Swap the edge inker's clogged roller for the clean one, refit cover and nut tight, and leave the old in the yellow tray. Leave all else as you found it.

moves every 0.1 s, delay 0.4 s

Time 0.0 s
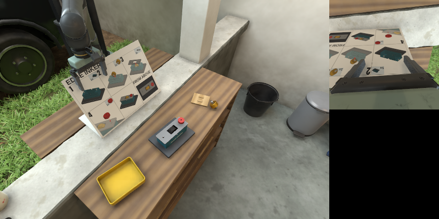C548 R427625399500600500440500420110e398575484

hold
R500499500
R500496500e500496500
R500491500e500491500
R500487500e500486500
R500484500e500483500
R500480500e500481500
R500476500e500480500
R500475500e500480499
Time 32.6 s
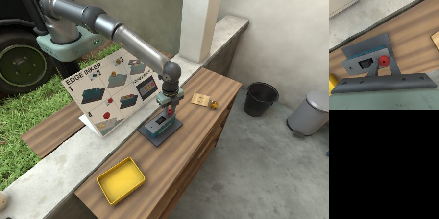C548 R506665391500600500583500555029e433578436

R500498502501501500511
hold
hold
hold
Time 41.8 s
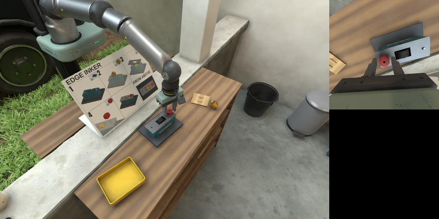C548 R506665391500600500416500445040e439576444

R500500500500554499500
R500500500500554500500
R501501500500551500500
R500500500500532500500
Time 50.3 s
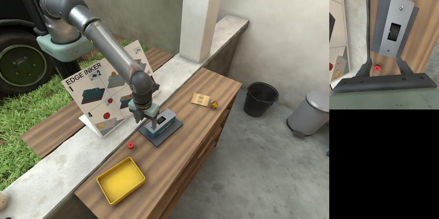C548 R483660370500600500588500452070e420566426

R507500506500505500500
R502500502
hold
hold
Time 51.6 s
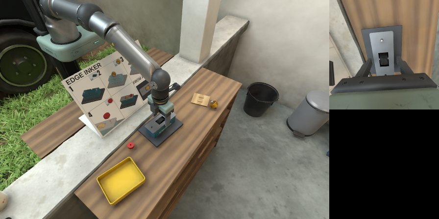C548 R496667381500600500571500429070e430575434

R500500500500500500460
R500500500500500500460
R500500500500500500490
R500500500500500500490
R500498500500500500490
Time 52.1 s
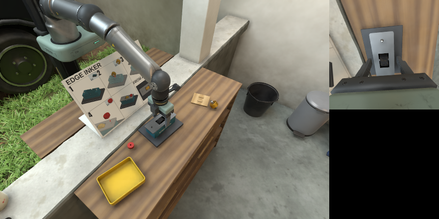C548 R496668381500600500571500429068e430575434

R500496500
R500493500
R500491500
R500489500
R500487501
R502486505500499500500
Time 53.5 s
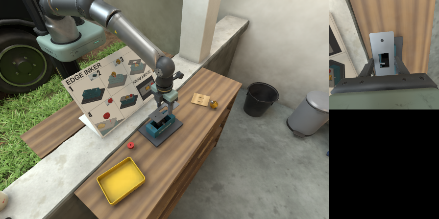C548 R502659392500600500574500432057e432565439

R520511542500496500500
R514526529
R507540514
R502541504
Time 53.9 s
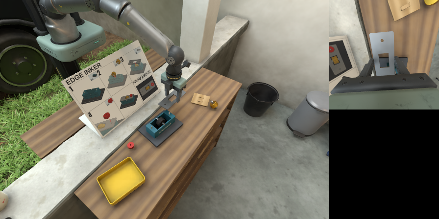C548 R512660412500600500577500437057e438562448

R501532501
R500522500
R500514500
R500506500
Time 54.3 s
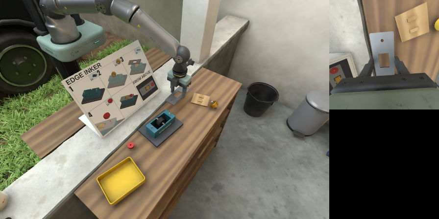C548 R518671425499600500580501440057e444569454

hold
hold
R499500500500500500510
R500500500500500500509
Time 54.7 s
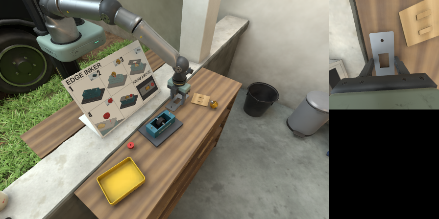C548 R518682425500600500580500439057e445577454

hold
hold
hold
R499496500
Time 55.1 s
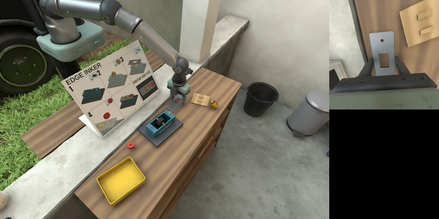C548 R518682425500600500580500439066e445577454

R500490500
R500479500
R500469499
R498460496
R495457490
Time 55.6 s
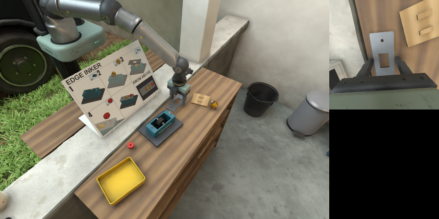C548 R518682425500600500580500440066e445577454

R488468476500502500500
R482483462500504500500
R479494455501504500500
R478498454500504500500
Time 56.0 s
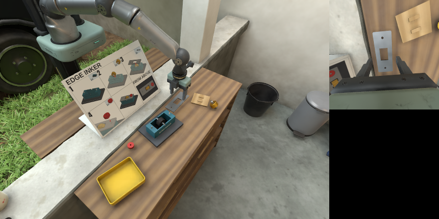C548 R518669424500600500580500439066e443567453

R478501453500504500500
R478501454500504500500
R479502457500504500500
R482501462500503500500
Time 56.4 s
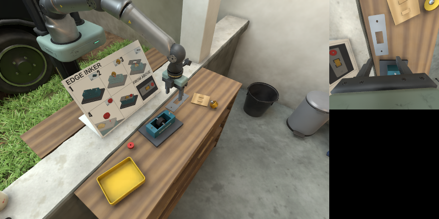C548 R511659410500600500577500436066e437562447

R486501471500502501500
R491501481499502500500
R496501491499501500500
hold
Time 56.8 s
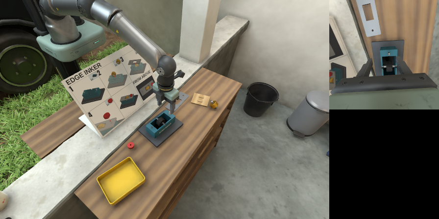C548 R501660390500600500573500431066e432566437

R500500500
hold
R500501500500500500468
R500509500
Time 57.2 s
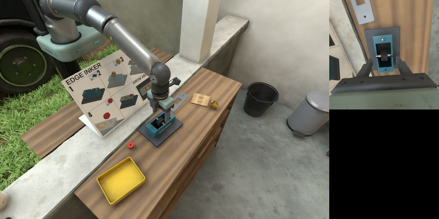C548 R496660381500600500571500429066e430570434

R500516500500499500500
R501517500
R501513500
R500507500
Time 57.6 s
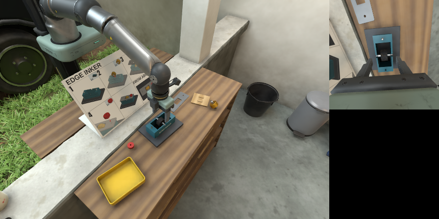C548 R496660381500600500571500430066e430570434

hold
hold
hold
R500500500500500500466
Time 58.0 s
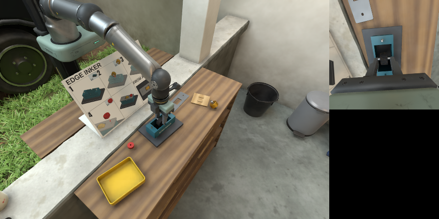C548 R496666381500600500572500430034e430575433

hold
hold
hold
R500498500
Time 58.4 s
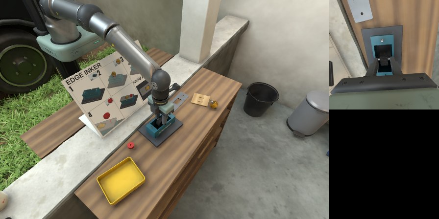C548 R496667381500600500572500430033e430575433

R500494500
R500489500
R500485500
R500479499500501500500
R499471498500502500500
R493473490498511499500
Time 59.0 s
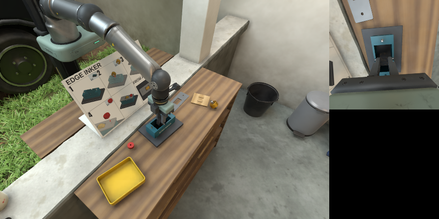C548 R496666381500600500572500430021e430575434

R483482476495527498500
R475492466494539497500
R473499463493542496500
R474503463493543495500
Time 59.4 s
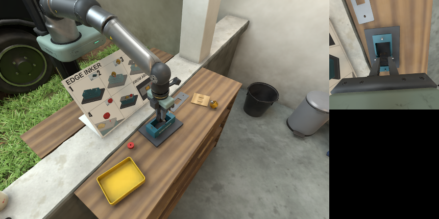C548 R496657381500600500571500429021e429569434

R474502462493543493500
R473502462493543492500
R473502463493542491500
R474503463493542489500
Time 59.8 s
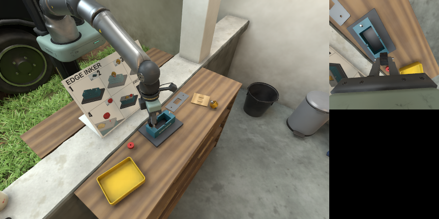C548 R487653368502600490526490404021e425562432

R473502462493542488500
R473502462494541487500
R473503462494541485500
R475506465494537485500
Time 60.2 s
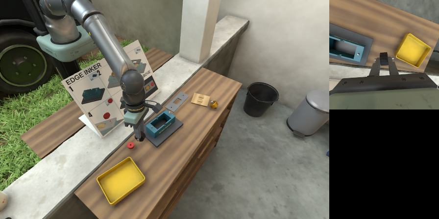C548 R475655351503598478460481410021e422561430

R479512471495531487500
R486517480497522491500
R494518491498510496500
R499513499499502499500
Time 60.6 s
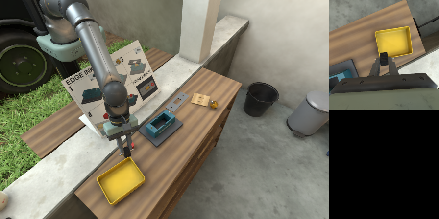C548 R462656334505594466412488454021e419564427

hold
hold
hold
hold
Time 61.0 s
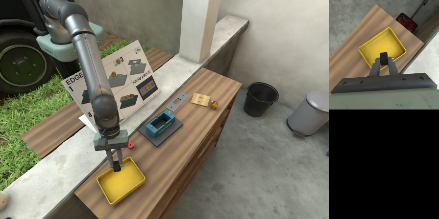C548 R456663325505591460401500486021e418571424

R501506497
R502513494
R502517493
R502515493
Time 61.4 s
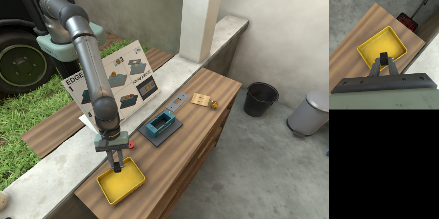C548 R456664326505591460401500486021e418572423

R501513493
R501511494
hold
hold
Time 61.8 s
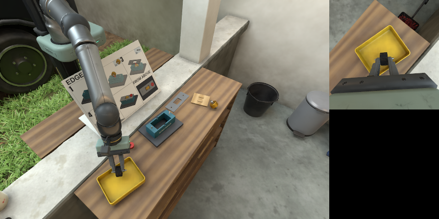C548 R457670323505591460401499486021e418579422

R500500500
hold
R500501500500500500535
hold
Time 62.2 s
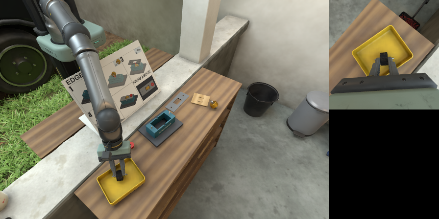C548 R457674321505591460401500486021e416587420

hold
hold
R500498501
R499490504
R500479509
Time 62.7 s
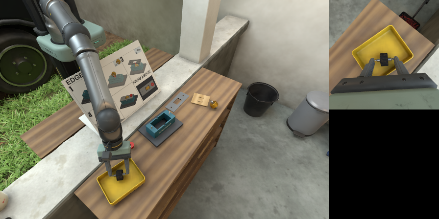C548 R457674321505591460401500486056e416587420

R502469517500499499500
R506465523500497499500
R519472528501493500500
R532485531501489500500
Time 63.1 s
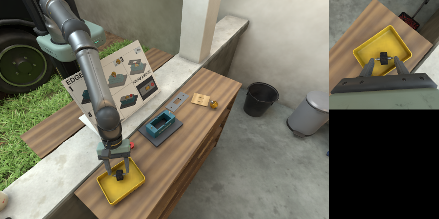C548 R457671323505591460401500486056e417584421

R540495532501486499500
R541498531500485499500
R542500530500485499500
R543501531500485498500
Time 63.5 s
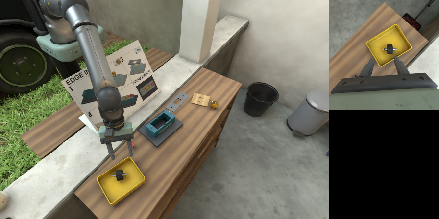C548 R463659333510591460402501478056e420564427

R543500531499486498500
R542501531498486498500
R543501531498485497500
R542501530498485497500
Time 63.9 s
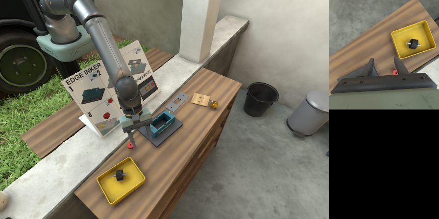C548 R482658347520591464410502457056e424560432

R542500530497486498500
R542501531497486498500
R542500531497486497500
R542500530496486497500
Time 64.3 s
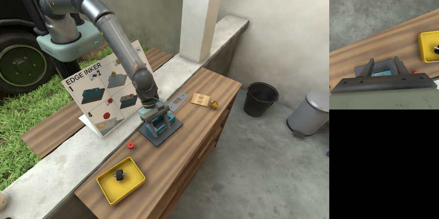C548 R498658359529589466420504440056e429560436

R540501529496487497500
R535501525496489497500
R526500518497492498500
R517500513498494498500
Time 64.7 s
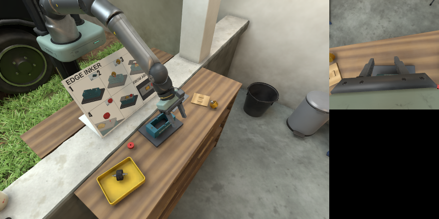C548 R519658373541586470437503422056e433563440

R509500506
hold
R500500500
hold
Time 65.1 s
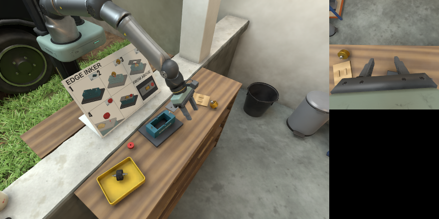C548 R533658383548583472450500414056e438569444

B500501500
B500508500
B500522500
B500537500
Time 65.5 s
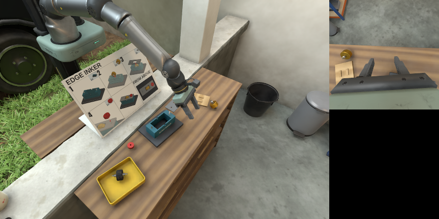C548 R535659384549583473451500413056e438569445

B500548500
B500555500
B500557500
B500553500
